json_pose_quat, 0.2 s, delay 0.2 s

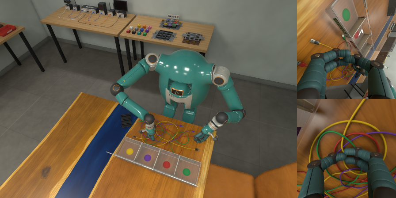R 396 -121 760, -1 1 -100, -71 -70 0, 0, tips 0 -8 130, 12 3 131, -12 2 130. L 399 199 900, 48 -47 -74, 52 -53 67, 0, tips 0 2 124, 12 0 127, -12 0 127. Base. Camera 1056 181 2017, -60 -28 -75, -37 93 -4
{"right": {"position": [0.396, -0.121, 0.760], "rotation": [0.003, -0.923, 0.385, 0.006], "gripper": 0.000, "thumb": [0.000, -0.008, 0.130], "index": [0.012, 0.003, 0.131], "middle": [-0.012, 0.002, 0.130]}, "left": {"position": [0.399, 0.199, 0.900], "rotation": [0.331, 0.863, 0.355, 0.140], "gripper": 0.000, "thumb": [0.000, 0.002, 0.124], "index": [0.012, 0.000, 0.127], "middle": [-0.012, 0.000, 0.127]}, "base": [0.000, 0.000, 0.000]}

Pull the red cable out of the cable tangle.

{"right": {"position": [0.392, -0.109, 0.779], "rotation": [0.002, -0.923, 0.385, 0.007], "thumb": [0.000, 0.000, 0.124], "index": [0.012, -0.003, 0.127], "middle": [-0.012, -0.001, 0.127]}, "left": {"thumb": [0.000, 0.008, 0.127], "index": [0.012, -0.005, 0.129], "middle": [-0.012, -0.005, 0.129]}}
